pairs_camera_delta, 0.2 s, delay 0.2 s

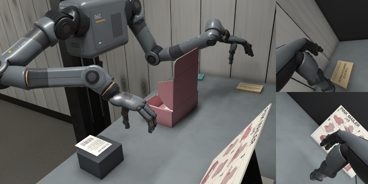R 6 109 866, 23 90 38, 92 -8 -38, 78, tips 17 -1 124, 28 94 125, 6 94 125, -17 94 121. L 521 -175 1305, 32 86 41, -92 38 -8, 96, tips 17 10 123, 29 -103 125, 6 -104 124, -18 -104 121. Base. Camera 627, -8 -90 -43

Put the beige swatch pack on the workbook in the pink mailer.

R: position x=+0 y=+0 z=+0 grip=+1 thumb thumb_x=+0 thumb_y=+0 thumb_z=+0 index index_x=+0 index_y=+0 index_z=+0 middle middle_x=+0 middle_y=+0 middle_z=+0 ring ring_x=+0 ring_y=+0 ring_z=+0 | L: position x=+26 y=+27 z=+15 rotation rx=-4.2 ry=-15.9 rz=-4.3 thumb thumb_x=+0 thumb_y=+3 thumb_z=-1 index index_x=+1 index_y=-4 index_z=-2 middle middle_x=+0 middle_y=-4 middle_z=+0 ring ring_x=+0 ring_y=-3 ring_z=+0
